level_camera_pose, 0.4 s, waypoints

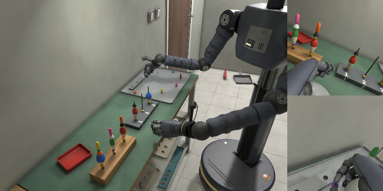R -25 713 1383, -37 93 -4, -20 -4 98, 3, tips 18 33 107, 18 58 108, 7 44 68, -10 41 60, -21 40 55. L 72 644 762, -9 54 84, 100 4 8, 96, tips 15 12 123, 21 -106 124, 4 -106 125, -12 -107 122, -28 -104 102. Base. Camera 755, -3 54 84, 100 5 0
R494678596463593496480496598003t500500500i500500500m500500500r500500500l500500500 L518661441491554584600504508096t500500500i500500500m500500500r500500500l500500500 B500500500

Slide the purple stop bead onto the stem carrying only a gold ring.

R492671577468593480439496579000t500501499i500497499
